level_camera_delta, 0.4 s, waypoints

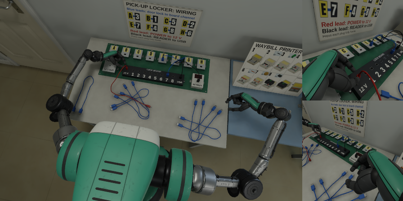R 396 839 258, -62 78 -8, -18 -4 98, 11, tips 15 28 124, 15 66 125, 7 43 74, -10 40 66, -21 40 59. L -182 982 579, 64 68 -37, -54 4 -84, 7, tips 16 -32 124, 15 -63 126, 6 -44 64, -10 -42 58, -22 -41 52. Base. Camera 1061, 0 95 32, 100 0 0

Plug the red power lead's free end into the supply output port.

R500500500500500500501t500500500i500500500m500500500r500500500l500500500 L513447468529543506503t499503500i499498500m500501507r500502506l501501504 B500500500
